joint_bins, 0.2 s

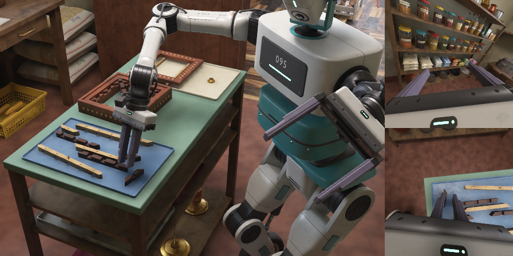R joints 90 44 -101 101 -103 61 36, 546 -161 71, 31 18 -93, 42 -91 -3, 24. L joints 15 64 46 138 66 -93 -124, 425 425 440, 95 8 -29, 20 -88 44, 128. Torso joints 306. Base. Camera 885 931 967, -38 -73 -57, -89 45 1

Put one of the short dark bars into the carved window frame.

122 142 125 157 84 111 159 48 128 128 128 128 128 128 128 255 128 128 128 128
